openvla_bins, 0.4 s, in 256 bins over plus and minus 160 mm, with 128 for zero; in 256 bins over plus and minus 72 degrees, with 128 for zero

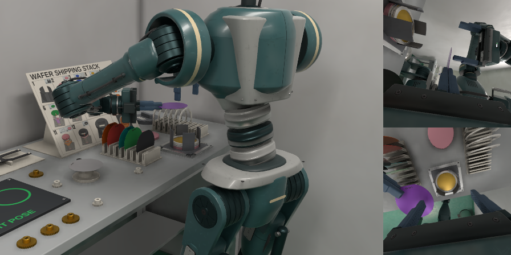R -17 -116 1543, -3 95 30, 51 -24 83, 110. L -110 -72 1474, 100 2 8, 4 -96 -29, 0. Base. Camera 533, 4 -96 -29

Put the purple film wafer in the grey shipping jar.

128 128 128 128 128 128 255 157 115 175 128 128 127 0 128 128 128
